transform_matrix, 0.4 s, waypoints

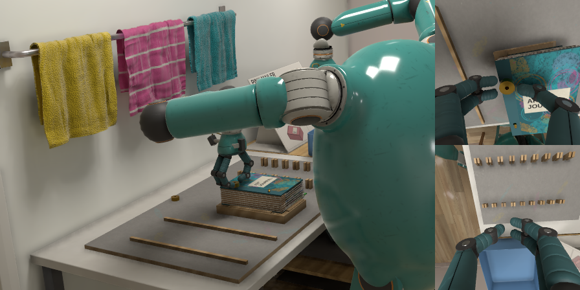R 457 -265 226, 0 1 -100, 94 34 0, 8, tips 0 -13 145, 12 13 147, -12 12 146. L 391 151 93, -1 0 -100, 13 -99 -1, 29, tips 0 24 129, 12 -23 131, -12 -22 131. Base. Camera -927 1153 655, 78 -57 -26, -60 -80 -7
right matrix: -0.344 0.939 0.000 0.457 0.939 0.344 0.010 -0.265 0.010 0.003 -1.000 0.226; gripper: 0.008; thumb: 0.000 -0.013 0.145; index: 0.012 0.013 0.147; middle: -0.012 0.012 0.146
left matrix: 0.991 0.131 -0.005 0.391 0.131 -0.991 0.005 0.151 -0.005 -0.006 -1.000 0.093; gripper: 0.029; thumb: 0.000 0.024 0.129; index: 0.012 -0.023 0.131; middle: -0.012 -0.022 0.131
base: 0.000 0.000 0.000

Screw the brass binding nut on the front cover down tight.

right matrix: -0.344 0.939 -0.001 0.456 0.939 0.344 0.010 -0.266 0.010 0.002 -1.000 0.226; gripper: 0.009; thumb: 0.000 -0.014 0.145; index: 0.012 0.012 0.147; middle: -0.012 0.012 0.147
left matrix: 0.454 0.891 -0.003 0.391 0.891 -0.454 0.008 0.151 0.006 -0.006 -1.000 0.093; gripper: 0.030; thumb: 0.000 0.024 0.130; middle: -0.012 -0.023 0.131
